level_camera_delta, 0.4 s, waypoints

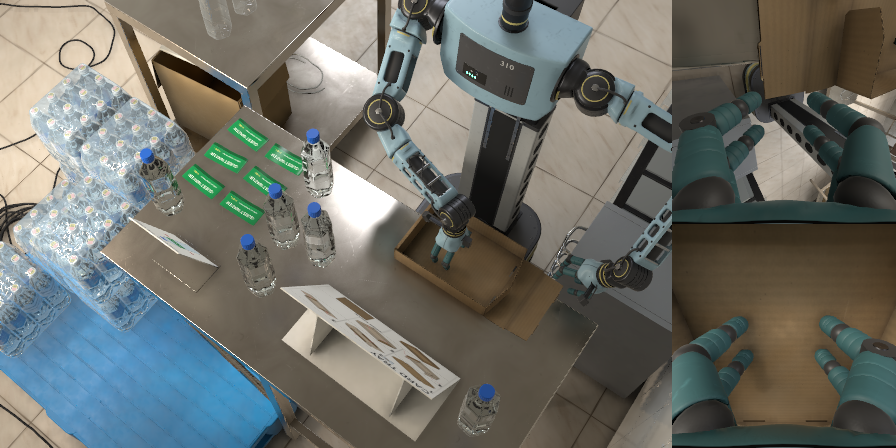R 213 1823 878, 0 100 0, 60 0 80, 64, tips 18 -40 131, 19 40 131, -19 40 131, -19 -40 131. L 508 1796 781, -42 84 33, -67 -54 52, 40, tips 19 28 131, 19 -28 131, -19 -28 131, -19 28 131. Base. Camera 1840, -4 88 47, 100 5 0

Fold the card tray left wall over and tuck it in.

R500510501500500500499t500500500i500501501m500499501r500501500 L498520500500500500499i500500500m500500500r500501500 B500500500
